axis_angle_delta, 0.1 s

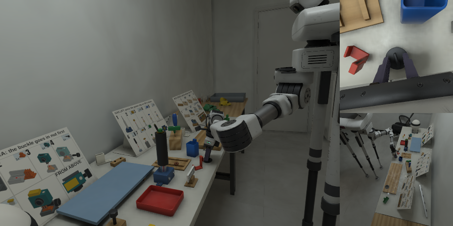R 608 -38 26, 24 0 -97, 3 -100 1, 30. Base. Camera 332 971 517, 41 -88 -23, -91 -41 -7

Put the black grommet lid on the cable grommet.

position: 0.0 0.0 0.0; gripper: 0.0
base: 0.0 0.0 0.0
